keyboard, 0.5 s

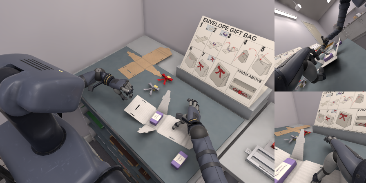R 155 823 614, -43 74 52, 55 -23 80, 96, tips 15 -36 106, 21 129 107, 4 131 108, -13 131 104, -31 124 85. L -96 783 693, 58 71 -40, -58 70 41, 16, tips 17 -25 107, 17 -69 108, 6 -43 74, -10 -40 66, -22 -39 60. Base. Camera 1652, -5 72 69, 100 7 0

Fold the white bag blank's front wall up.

R> thumb -1 0 0 L> d23 f22 s17 x10 thumb 1 -5 0 index 1 9 1
